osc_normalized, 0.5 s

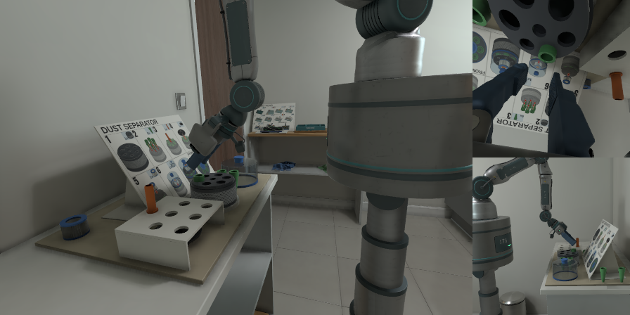R 443 353 1009, 66 24 -71, -34 94 0, 41. Base. Camera -81 773 1177, 63 -74 -23, -77 -64 -6

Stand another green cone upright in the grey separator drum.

[0.006, -0.015, 0.202, 0.000, 0.000, 0.000, 0.08, 0.000, 0.000, 0.000]
